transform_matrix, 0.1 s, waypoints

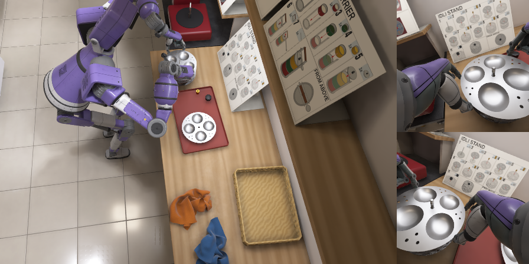R 494 -98 118, -2 27 -96, 100 5 0, 48, tips 13 4 124, 14 92 125, 7 44 73, -10 40 65. L 484 75 117, 2 -27 -96, -100 -6 0, 48, tips 13 -4 124, 14 -90 125, 6 -44 73, -10 -40 64. Base. Camera 245 -1101 1551, 16 41 -90, 97 -22 7
right matrix: -0.051 0.999 -0.017 0.494 0.961 0.054 0.272 -0.098 0.273 -0.002 -0.962 0.118; gripper: 0.048; thumb: 0.013 0.004 0.124; index: 0.014 0.092 0.125; middle: 0.007 0.044 0.073; ring: -0.010 0.040 0.065
left matrix: 0.052 -0.998 0.018 0.484 -0.960 -0.055 -0.274 0.075 0.274 -0.002 -0.962 0.117; gripper: 0.048; thumb: 0.013 -0.004 0.124; index: 0.014 -0.090 0.125; middle: 0.006 -0.044 0.073; ring: -0.010 -0.040 0.064
base: 0.000 0.000 0.000

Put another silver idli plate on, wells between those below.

right matrix: -0.049 0.999 -0.013 0.494 0.961 0.051 0.271 -0.098 0.271 0.001 -0.962 0.111; gripper: 0.046; thumb: 0.015 0.006 0.124; index: 0.016 0.091 0.125; middle: 0.007 0.044 0.074
left matrix: 0.048 -0.999 0.014 0.483 -0.960 -0.050 -0.275 0.074 0.275 0.000 -0.961 0.111; gripper: 0.046; thumb: 0.015 -0.006 0.124; index: 0.015 -0.089 0.125; middle: 0.006 -0.044 0.072; ring: -0.010 -0.040 0.065
